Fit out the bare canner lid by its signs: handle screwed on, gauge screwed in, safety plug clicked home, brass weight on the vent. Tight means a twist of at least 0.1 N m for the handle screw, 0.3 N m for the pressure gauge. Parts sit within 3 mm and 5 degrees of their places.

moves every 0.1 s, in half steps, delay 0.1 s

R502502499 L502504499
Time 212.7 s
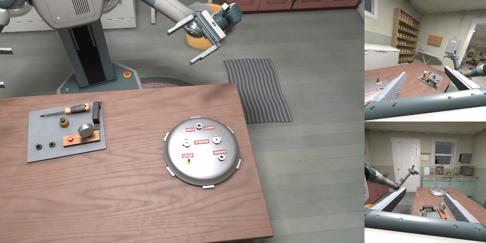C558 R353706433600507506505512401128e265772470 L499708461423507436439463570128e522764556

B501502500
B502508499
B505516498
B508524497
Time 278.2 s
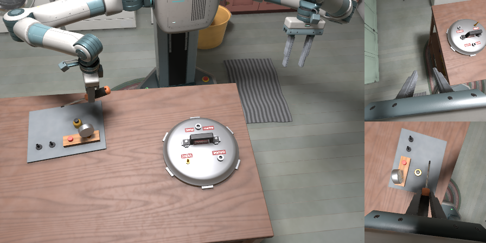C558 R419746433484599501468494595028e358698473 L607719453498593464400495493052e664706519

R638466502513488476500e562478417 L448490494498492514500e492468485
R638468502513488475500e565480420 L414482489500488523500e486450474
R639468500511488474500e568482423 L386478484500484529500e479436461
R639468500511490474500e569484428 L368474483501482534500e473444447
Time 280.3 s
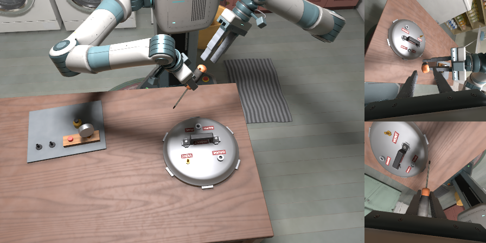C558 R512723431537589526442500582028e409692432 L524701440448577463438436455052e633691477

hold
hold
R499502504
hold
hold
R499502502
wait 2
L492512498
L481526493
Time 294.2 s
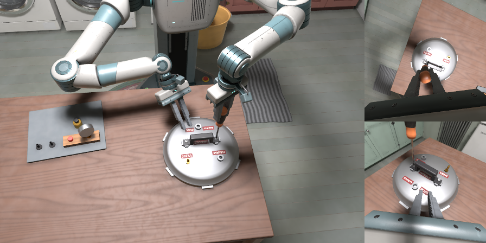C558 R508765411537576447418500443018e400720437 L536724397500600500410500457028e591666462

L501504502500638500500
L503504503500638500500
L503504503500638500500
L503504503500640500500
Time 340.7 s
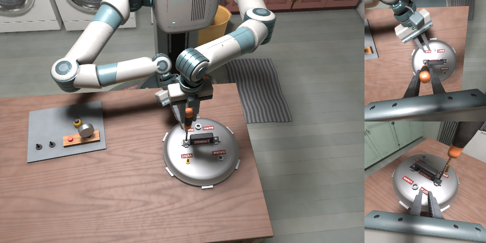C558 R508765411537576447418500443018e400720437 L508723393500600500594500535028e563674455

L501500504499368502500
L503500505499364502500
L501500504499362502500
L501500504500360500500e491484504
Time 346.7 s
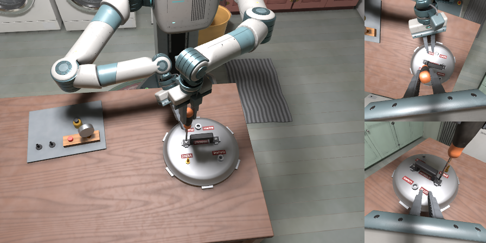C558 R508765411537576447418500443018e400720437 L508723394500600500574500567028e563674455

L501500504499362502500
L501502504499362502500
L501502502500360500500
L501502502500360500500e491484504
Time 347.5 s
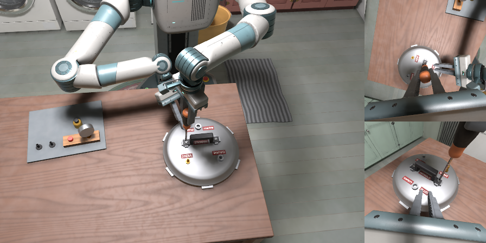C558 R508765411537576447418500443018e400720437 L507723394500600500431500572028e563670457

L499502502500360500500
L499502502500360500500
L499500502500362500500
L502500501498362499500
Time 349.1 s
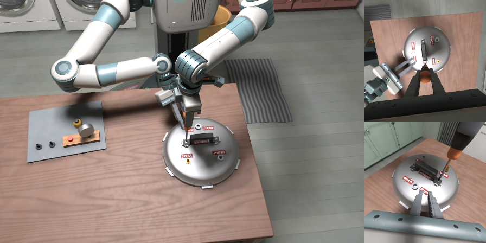C558 R508765411537576447418500443018e400720437 L507725393500600500505500400028e562665458

L501504504500632500500
L501504504499636502500
L501504504499636502500
L501504504499636502500
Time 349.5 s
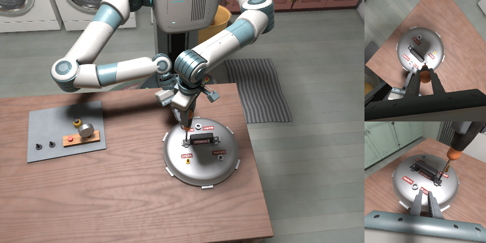C558 R508765411537576447418500443018e400720437 L507725394500600500434500425028e563667458

L501504504500638500500
L501504504500638500500
L501504502500636500500
L501504502499630502500
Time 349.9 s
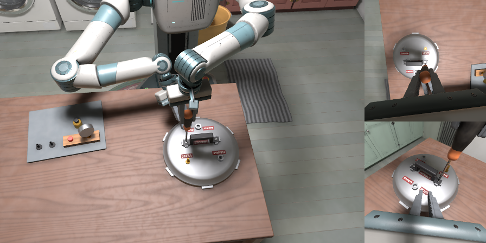C558 R508765411537576447418500443018e400720437 L507725394501600500400501494028e563670457

L501504502499620502500
L501504502499602502500
L501504502499580502500
L501504502499552502500
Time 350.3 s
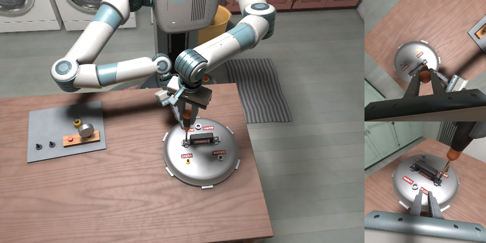C558 R508765411537576447418500443018e400720437 L507725394500600500414500551028e564671456

hold
hold
hold
hold
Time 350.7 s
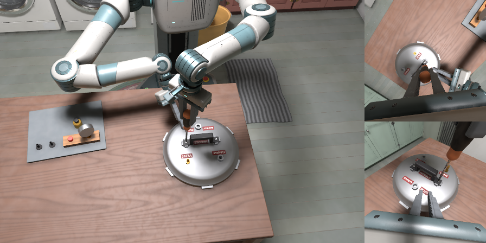C558 R508765411537576446418500443018e400720437 L507725394500600500420500560028e564671456

L499502502500488500500
R499510504 L499498502500474500500
R495492511 L499480502500474500500
R487472519504502501500 L501454504499482502500
R474454528512508495500 L506424510497488503500
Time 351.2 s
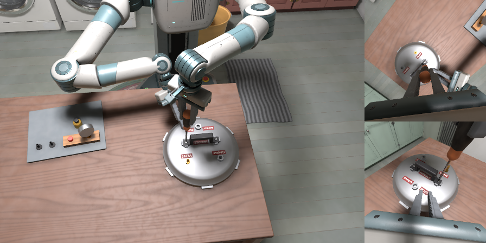C558 R508765411537576447418500443018e399719437 L507724393500600500414500551028e563670457

R461442531522516489500 L514410518494486507500
R451448526531524484500 L528428528493478511500e560452522
R448458523538530483500 L538460537491470516500
R449464519542532482500 L542486543490464520500
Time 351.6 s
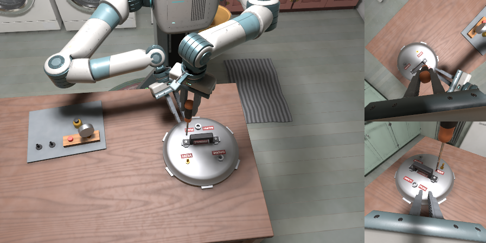C558 R501756416537580453413512452018e392713441 L509711396496600497409498542028e572662460

R447466519544534483538e450468532 L543496547492462523500
R445466518543536485500e450468532 L538498550491462525500
R447464519543536485500e452470533 L532500550493462525500
R451462520543536487500 L528502551493462525500
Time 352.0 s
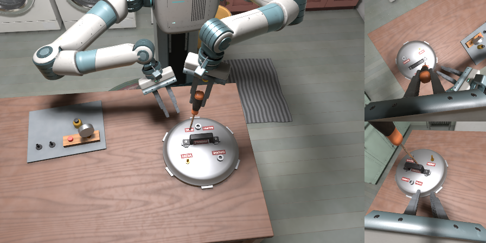C558 R492750419537586467408530476056e383708446 L516710403485598489403488522028e593661465

R458462518544536489500 L524504550495462526500
R466460518544538491500 L519506551497462528500
R476458518543538493500 L514508549498464529500
R487452517543538495500 L509508552498464529500
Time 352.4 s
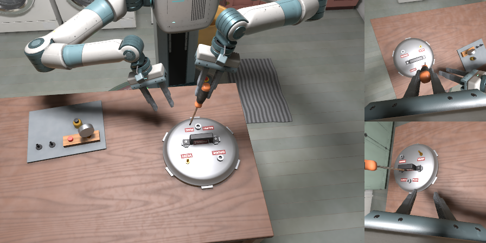C558 R485743421538590481408540505056e379705449 L520710411474595481404474501028e610662470

R498448516543538495500 L502510552498464529500
R510444515542538497500 L498510553500464529500
R523442515544538499500 L494512552502466532500
R540436513543538501500 L490514553502466532500
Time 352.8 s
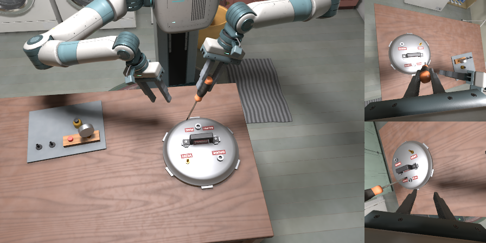C558 R484736423538592494413538531056e381701448 L520711418465590474410460484028e619663475

R553432512543540503500 L485516554504468532500
R563430513543540503500 L481516555504468532500
R567428514542538505500 L477516554506470533500
R567428512542538507500 L479514548505474528500
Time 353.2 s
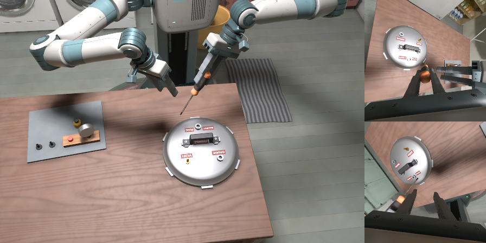C558 R493723425538592510425524561056e394693439 L517714428454582466426443465028e629666481

R565428511541536509500 L484512537504480522500
R558438509535532507500 L491508525503488513500
R543454510528524505500
R525474507515514504500
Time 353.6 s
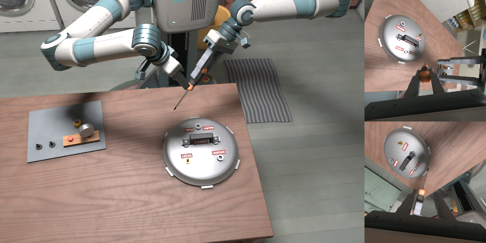C558 R503711427537590524438505579056e406687434 L515716433448577463437436456028e631668482

R511486505
R503496503502502501500
hold
hold
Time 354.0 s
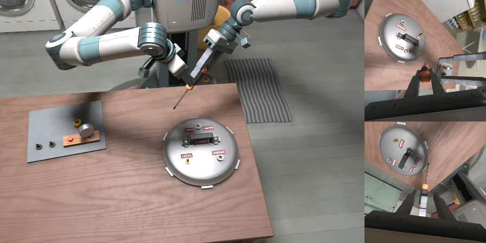C558 R506709427537589527442500581056e408685433 L515716433448577463437436456028e631668482

R507516506
R512530509
R519544515e507514496
R522552516e505518495 Le499498502
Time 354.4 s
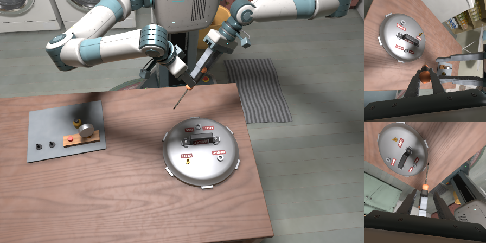C558 R507712428537589527442500581056e408687433 L515716433448577463437436456028e631668482

R522556518
R522554518
R519546515
R513534512
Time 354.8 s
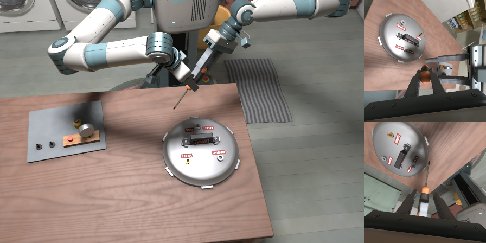C558 R510720430537589527442500581056e408690433 L515716433448577463437436456028e631668482

hold
hold
R501504502
R501502502500500500460
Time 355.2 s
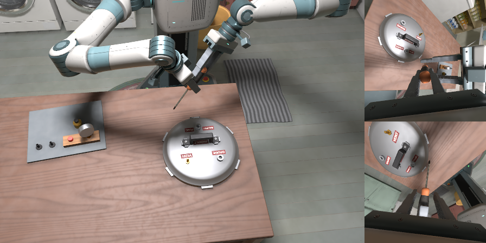C558 R512723431537589527442500581056e409692432 L515716433448577463437436456028e631668482

R501502502500498500460
R499502502500498500460
R499502502500500500490
R499500502500500500490
R499500502500500500490
hold
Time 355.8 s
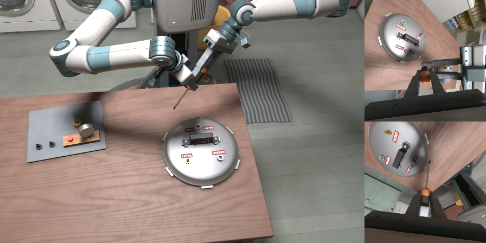C558 R512723431537589527442500581028e409692432 L515716433448577463438436455028e631668482

hold
hold
hold
L499502502500500500523
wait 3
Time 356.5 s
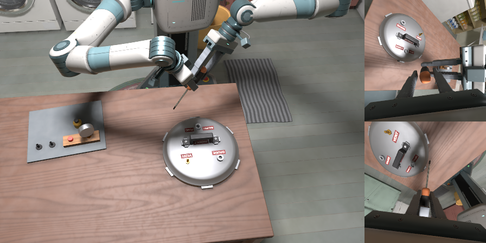C558 R512723431537589527441500581028e409692432 L515716433448577463438436455051e631668482

L506492508
L519476515
L534454526498502499500
L551436533497504497500
R489504503499500502500 L555448527491510494500
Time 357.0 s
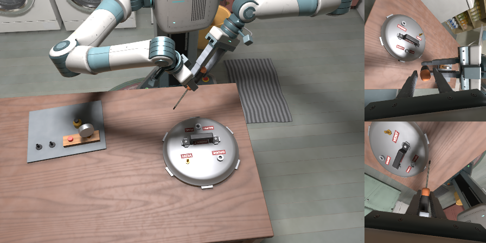C558 R512723431537589527441500581028e409692432 L517713435448577463437436456051e633667485

R466510503498502506500 L545486508485518486500
R433518503497506512500 L530526487479524480500
R402526503495508519500 L520550472475528477500e504522493
R379530505494510523500 L515558467475530477500e499526487
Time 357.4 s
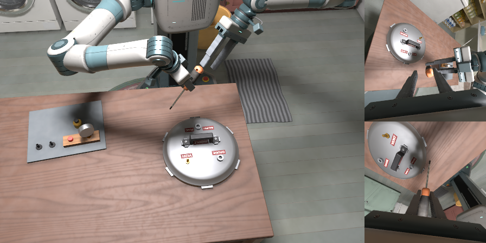C558 R505725431534591525443498582028e403692435 L525709436450577461428438469051e639667490

R368532506491510525500 L515560467475530477500e499526487
R364534507491510527500 L515562469476530475500
R364534505491510527500 L515560469476530475500
R364534505493510527500 L515562467476530475466
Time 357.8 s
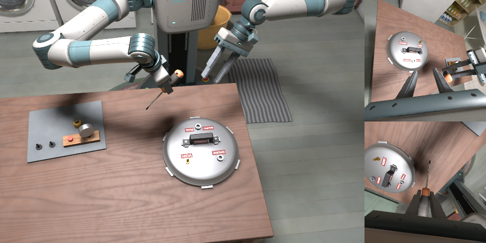C558 R486730432524595520448495585028e392692441 L527717431453578459418444488051e639670488

R364532505491510527500 L515562467476530475500
R364532505491512527500 L515564467476530473500
R364532505491512527500 L515566467478530473500
R365532503489512524500 L517568467478530473500
